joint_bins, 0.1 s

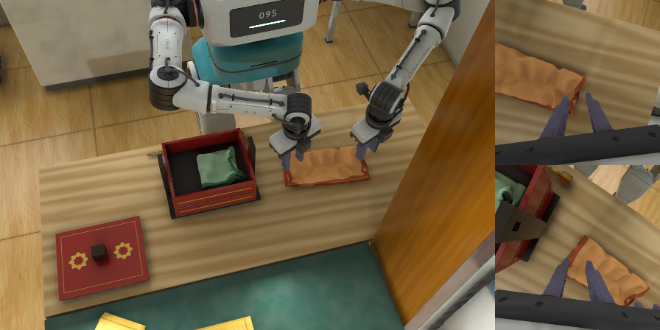R joints 98 15 -99 87 105 -82 52, 443 -12 64, -10 7 -99, -31 95 9, 36. L joints 110 34 -116 93 108 -81 71, 471 195 65, -9 6 -99, -30 95 9, 36. Torso joints 247. Base. Camera 1152 -358 1227, -53 16 -84, 28 96 1

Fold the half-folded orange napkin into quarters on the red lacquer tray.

131 127 125 134 125 131 158 71 130 134 128 139 123 135 110 73 128 128 128 128
